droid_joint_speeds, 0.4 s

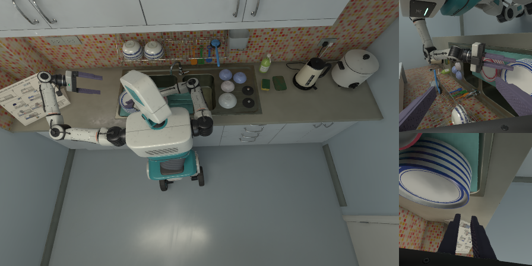R joints 82 -2 -101 91 49 -30 41, 413 287 139, 22 79 -57, -96 27 0, 22. L joints 91 82 -65 79 147 -102 23, 402 362 398, 8 -86 -50, -5 50 -86, 128. Torso joints 366. Base. Camera -391 -174 1350, 39 -3 -92, -12 -99 -2

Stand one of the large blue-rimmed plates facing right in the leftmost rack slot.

[-0.04, 0.00, -0.01, -0.01, -0.02, 0.00, -0.02, 0.83, 0.00, 0.00, 0.00, 0.00, 0.00, 0.00, 0.00, 0.00, 0.001, 0.000, 0.000, 0.000]
